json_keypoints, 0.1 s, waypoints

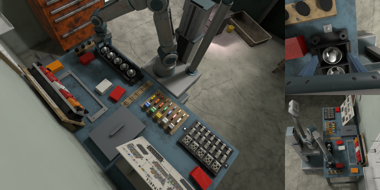R 313 -330 54, 0 0 -100, -100 9 0, 78. Base. Camera 713 377 873, -36 -30 -88, -71 70 5
{"arm": {"points": [313.3, -330.1, 173.9, 361.5, -334.1, 53.8, 264.3, -325.4, 54.1]}, "base": [0.0, 0.0, 0.000]}

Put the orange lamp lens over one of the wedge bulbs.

{"arm": {"points": [359.4, -350.8, 217.9, 405.7, -363.3, 97.6, 313.0, -332.6, 98.3]}}
